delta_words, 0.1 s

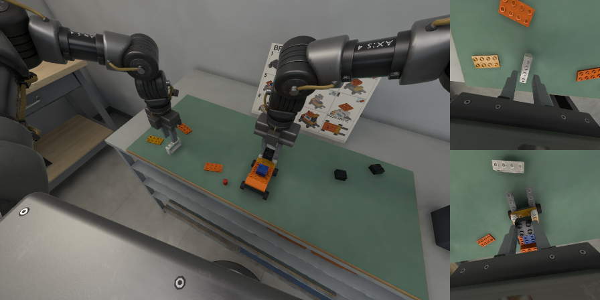R 141 452 353, 0 100 0, 89 0 -46, 30. L -199 490 450, 0 100 -1, 83 0 -56, 29. Base. Head 19 52. Camera 583, 0 78 62, 100 0 0

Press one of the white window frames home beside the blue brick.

R right 1 down 15 away 1 close 30 L right 1 down 22
